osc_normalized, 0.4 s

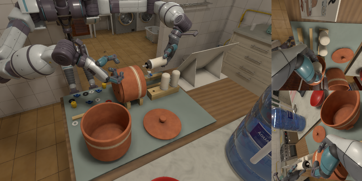R 780 164 275, -19 98 -11, 67 4 -74, 22, tips 24 29 133, 25 88 135, 8 54 93. L 753 434 241, 50 -84 -20, 32 -4 95, 42, tips 22 -27 153, 30 -89 154, 6 -90 155. Base. Camera 1372 -52 656, -68 35 -64, 44 90 2

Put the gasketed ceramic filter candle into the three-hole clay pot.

[0.008, -0.213, -0.111, -0.156, -0.303, 0.302, 0.63, 0.000, 0.000, 0.000, 0.000, 0.000, 0.000, 0.000, 0.000, 0.000, -0.040, -0.088, -0.294, 0.034, 0.017, -0.010, 0.55, 0.000, 0.000, 0.000, 0.000, 0.000, 0.000, 0.000, 0.000, 0.000, 0.000, 0.000, 0.000]
